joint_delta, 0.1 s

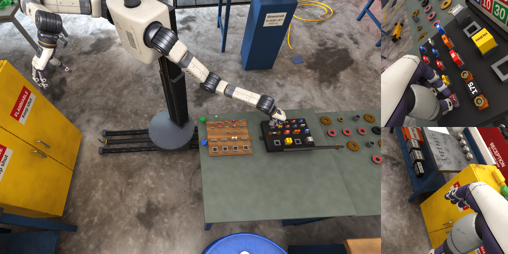R joints 113 18 -84 100 -103 93 -99, 522 18 1381, 0 0 -100, 100 0 0, 96, tips 15 -12 123, 21 106 124, 4 106 125, -13 107 122, -28 104 102. L joints -26 27 101 68 -2 -70 40, -173 794 962, 0 -1 -100, 70 -71 1, 0, tips 15 -38 124, 16 -55 125, 6 -43 74, -10 -40 66, -21 -39 60. Torso joints 892. Base. Camera 585 880 2019, -35 -36 -86, -67 74 -4

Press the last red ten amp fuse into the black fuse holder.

R499500500501500500500500 L504507495453497519504501t500498499i500501500m500500499r500500500l500500500 B500500500
